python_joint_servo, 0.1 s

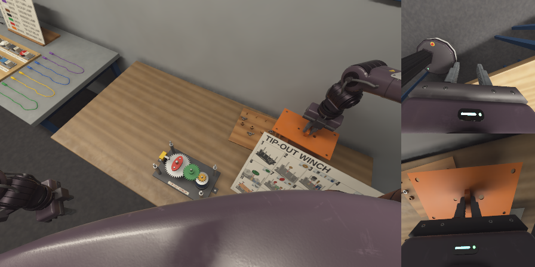R joints 83 79 -109 86 -65 0 143, 407 -507 999, 0 -1 -100, -71 -70 1, 12. L joints 93 92 -131 114 -54 -14 -145, 288 416 961, 0 0 -100, 95 32 0, 41. Torso joints 921. Base. Head -10 60. Camera 121 -13 1615, 49 -9 -87, -17 -98 0
right.servo_j([1.457, 1.375, -1.903, 1.496, -1.128, 0.003, 2.491])
right.gripper.move(0.012)
left.servo_j([1.627, 1.610, -2.292, 1.988, -0.945, -0.253, -2.523])
left.gripper.move(0.041)
torso.move(0.921)
base.move(0.000, 0.000, 0.000)
head.move(-0.174, 1.047)

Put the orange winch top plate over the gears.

right.servo_j([1.491, 1.272, -1.880, 1.548, -1.188, -0.021, 2.536])
right.gripper.move(0.000)
left.servo_j([1.626, 1.611, -2.293, 1.988, -0.942, -0.253, -2.525])
